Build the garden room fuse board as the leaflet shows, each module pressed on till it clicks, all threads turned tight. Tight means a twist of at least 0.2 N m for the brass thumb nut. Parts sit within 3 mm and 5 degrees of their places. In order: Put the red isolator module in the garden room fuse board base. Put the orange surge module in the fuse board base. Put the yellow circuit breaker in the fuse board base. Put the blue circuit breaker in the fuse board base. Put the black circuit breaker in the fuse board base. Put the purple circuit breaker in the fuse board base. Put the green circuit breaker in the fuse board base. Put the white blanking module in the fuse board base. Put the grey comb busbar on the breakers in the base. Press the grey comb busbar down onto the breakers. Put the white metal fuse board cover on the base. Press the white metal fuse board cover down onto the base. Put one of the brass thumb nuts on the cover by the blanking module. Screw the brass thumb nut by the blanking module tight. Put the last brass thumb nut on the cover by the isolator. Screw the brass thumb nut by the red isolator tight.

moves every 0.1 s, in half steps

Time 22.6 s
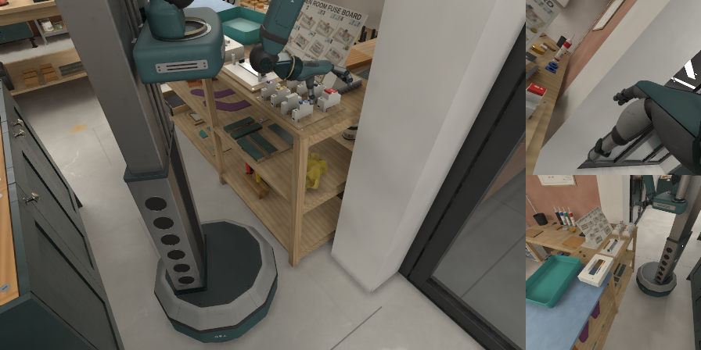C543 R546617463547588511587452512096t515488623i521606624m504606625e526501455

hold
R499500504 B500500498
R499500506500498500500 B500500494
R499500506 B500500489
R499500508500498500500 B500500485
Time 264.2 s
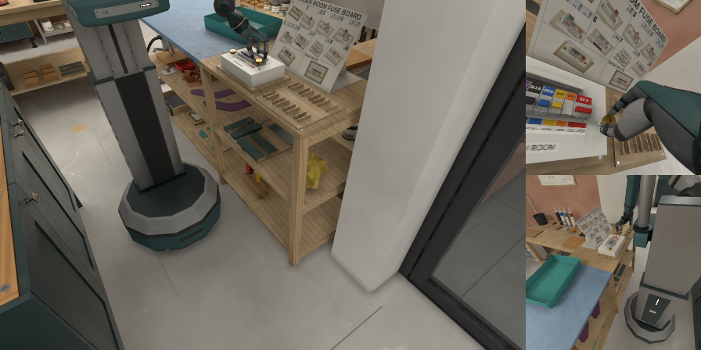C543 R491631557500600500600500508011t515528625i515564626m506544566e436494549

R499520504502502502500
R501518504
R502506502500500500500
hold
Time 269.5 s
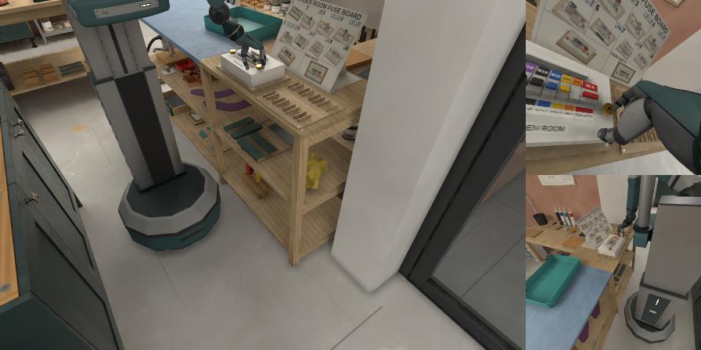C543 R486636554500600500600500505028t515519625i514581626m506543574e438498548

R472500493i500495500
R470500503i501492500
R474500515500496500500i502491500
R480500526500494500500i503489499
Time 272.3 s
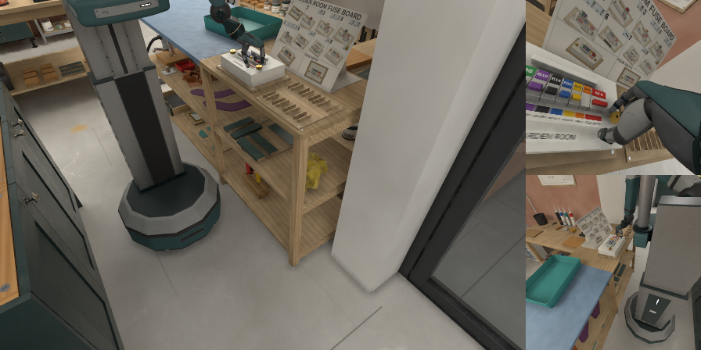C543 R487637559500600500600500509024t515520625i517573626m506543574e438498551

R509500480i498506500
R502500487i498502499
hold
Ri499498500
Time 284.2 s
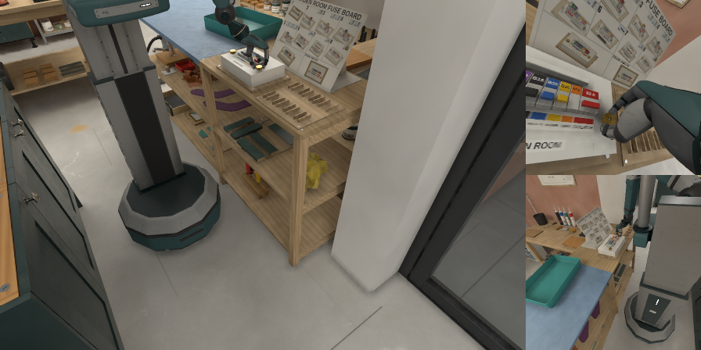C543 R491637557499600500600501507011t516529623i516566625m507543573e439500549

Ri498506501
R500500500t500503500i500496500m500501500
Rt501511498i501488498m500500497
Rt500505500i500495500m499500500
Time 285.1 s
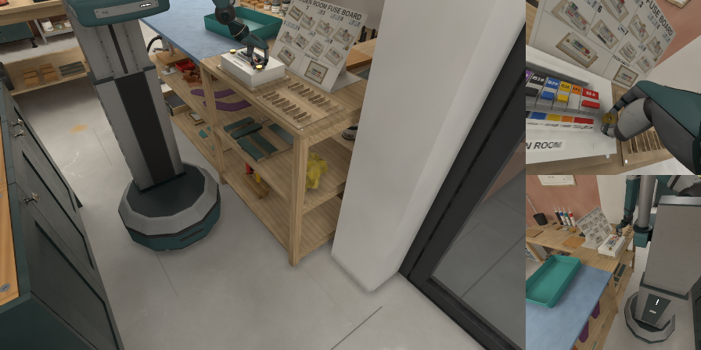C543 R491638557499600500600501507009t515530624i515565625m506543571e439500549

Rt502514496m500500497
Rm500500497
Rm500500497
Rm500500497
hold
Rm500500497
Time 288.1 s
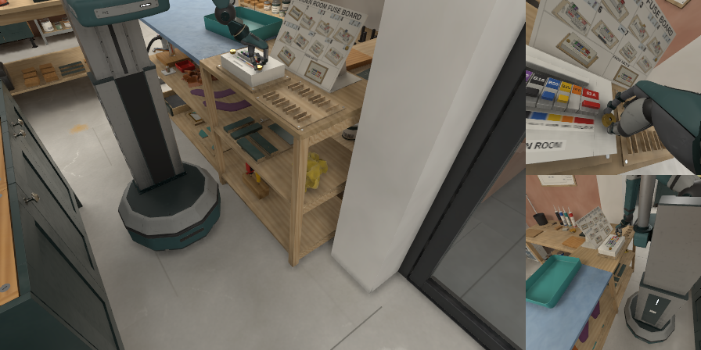C543 R491638557499600500600501507002t503535624i525560625m506544569e439500549

Rt515513495i494488494m500500501
Rt516514495i495487495
Ri495486495
Rt515516495i497486495
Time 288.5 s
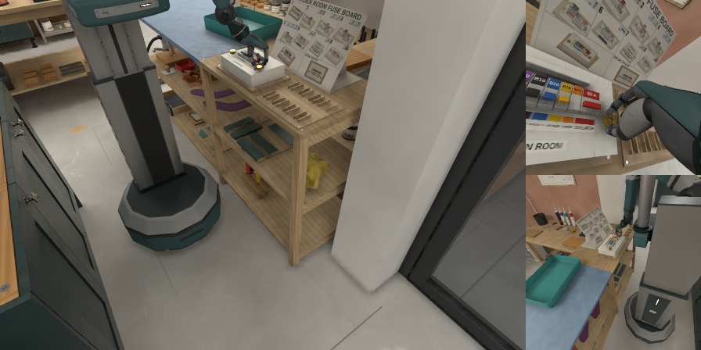C543 R491638558500600500600500508006t505532623i519562625m506544570e439500550

Rt509497500i496503500
Rt509495500i498506500
Rt508494500i498506500
Rt499497500i503503500
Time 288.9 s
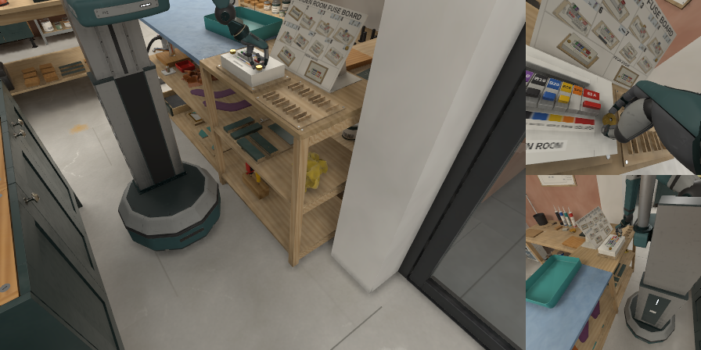C543 R491638557499600500600500508014t514528624i516568625m506544570e439500549

Rt491501500i510499500
Rt486505500i513495500
Rt487508500i512493500
Rt495509500i505492499
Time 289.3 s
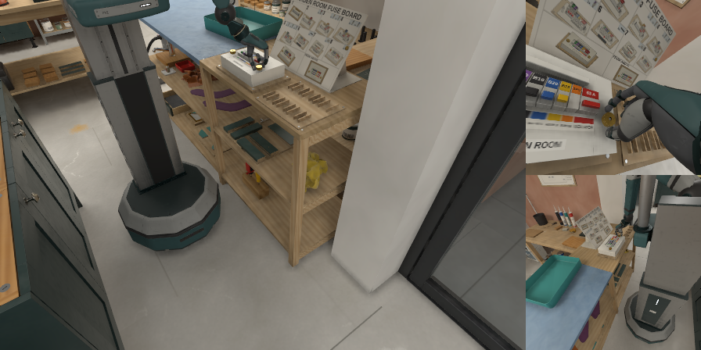C543 R491638557499600500600501507010t501530624i528565625m506544570e439500549

Rt505513499i497488497
Rt512516498i492484495
Rt514510499i493487496
Ri494488496
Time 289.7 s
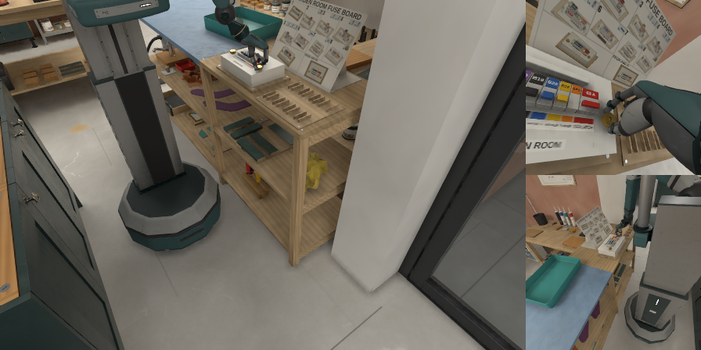C543 R491638557499600500600501507001t502536624i527560625m506544570e439500549

Rt513510498
Rt513511497i494488495
Rt514511496
Rt515512495i494487494
Rt515513495i495487494
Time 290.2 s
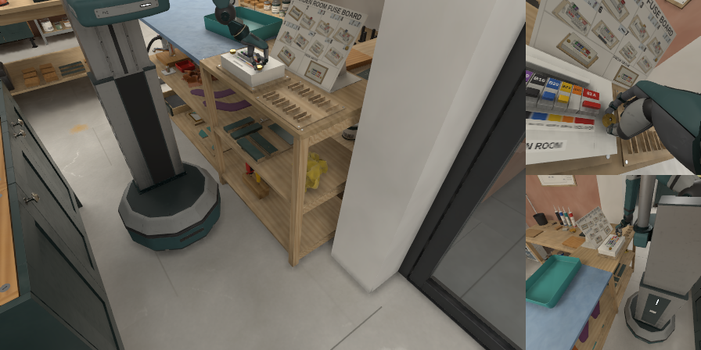C543 R491638557499600500600501508004t504534623i523561625m506544570e439500549

Rt515514495i495487494
Rt515515495i497486495
Rt511497501i496503500
Rt510495501i497505500
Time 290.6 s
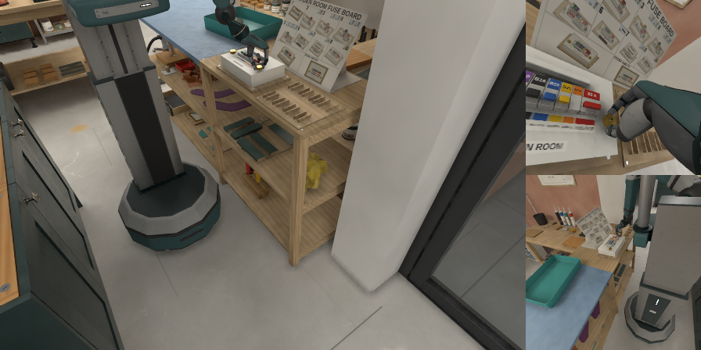C543 R491638558499600500600501508009t507530623i517564625m506544570e439500550

Rt510494501i498507500
Rt501497500i501503500
Rt493499500i507500500
Rt487503500i512496500
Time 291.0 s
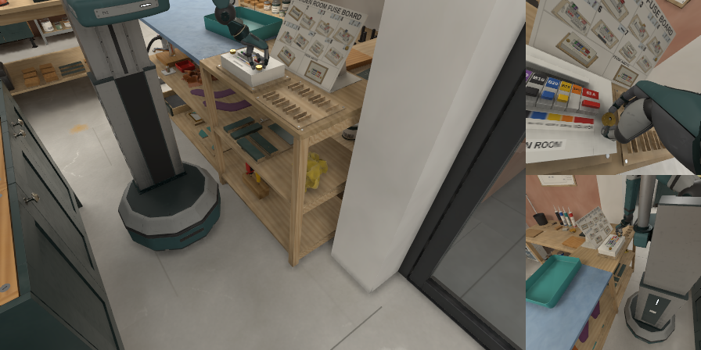C543 R491638557499600500600501507015t510527624i520569625m507544570e439500549

Rt486507500i514493500
Rt492508500i509492500
Rt501511499i500490498
Rt510515498i494486496
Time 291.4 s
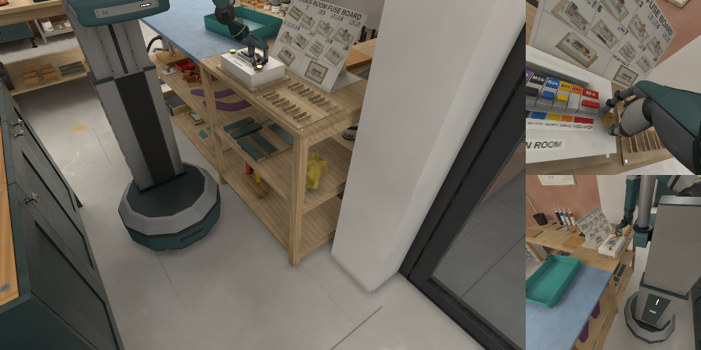C543 R491638557499600500600501507002t501536624i529560625m507544570e439500549

Rt513516497i492484495
Rt513510499i493488496
Rt513510498
Ri494488495
Rt513511496i494488494
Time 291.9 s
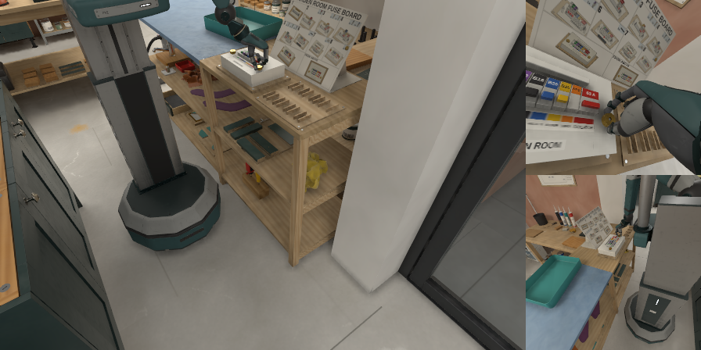C543 R491637557499600500600501507002t503535624i526560625m507544570e439500549

Rt515512495i494488494
Rt515513495i494487494
Rt515514495
Rt515515495i496486495
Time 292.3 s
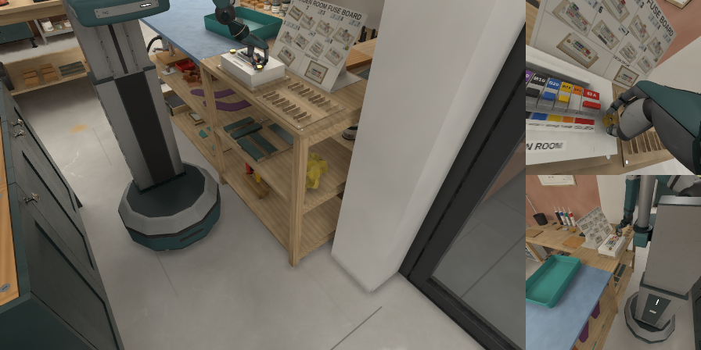C543 R491638557499600500600501508005t504534623i520562625m507544570e439500550

hold
Rt511511497i498489497
Rt511502500i499499499
Rt511494501i499506500
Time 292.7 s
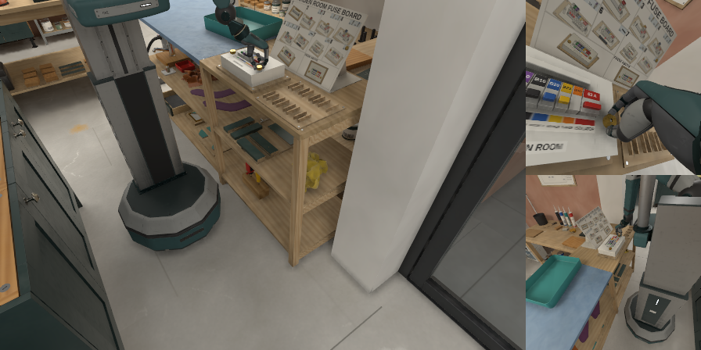C543 R491638558500600500600500508007t504532623i516563625m507544570e439500550

Rt510494501i499506500
hold
hold
hold
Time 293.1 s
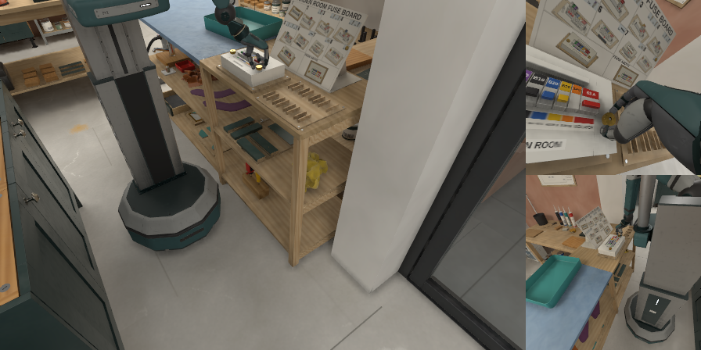C543 R491638557499600500600501507016t515526624i515569625m507544570e439500549

hold
Rm500500502
Rt501499501m500499504
hold
Rt501497500i500501500
R500502500t500498500
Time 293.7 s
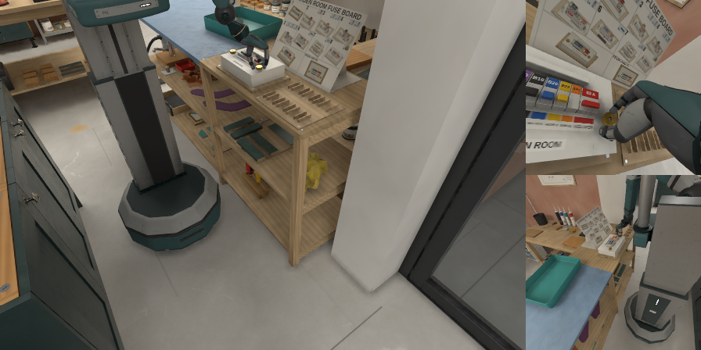C543 R491638557499600500600501507018t515524624i515570625m507543574e439500549

hold
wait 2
R498502500
hold
R500502500
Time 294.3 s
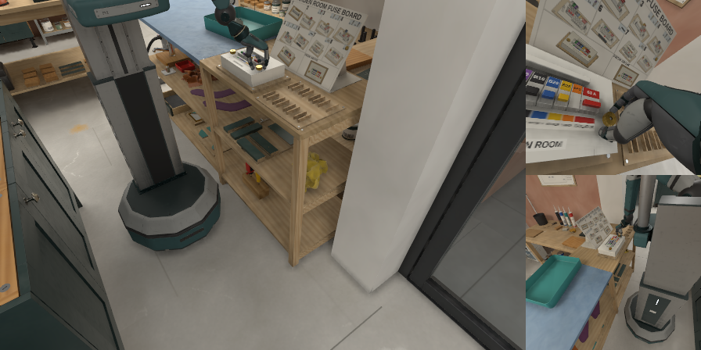C543 R490638557499600500600501507019t515523624i515570625m507543574e439500549

hold
hold
R500502500i500501501
hold
R500500500
hold
Ri499502500
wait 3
Rt500504500i500497500
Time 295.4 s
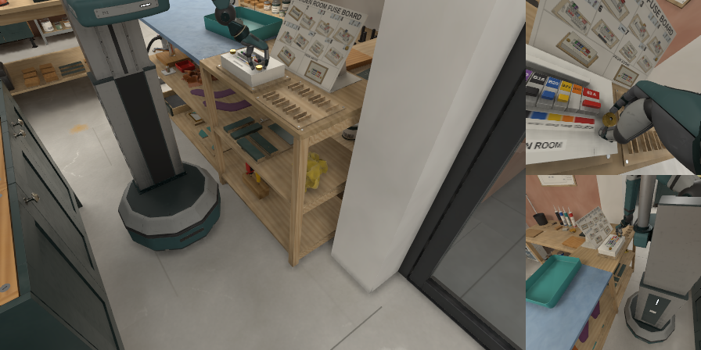C543 R491638557500600500600500507020t515523624i515571625m507543574e439500549

Rt500505500i500495500
Rt500505500i500494500
Rt500505500i501494500
Rt500504500i501494500
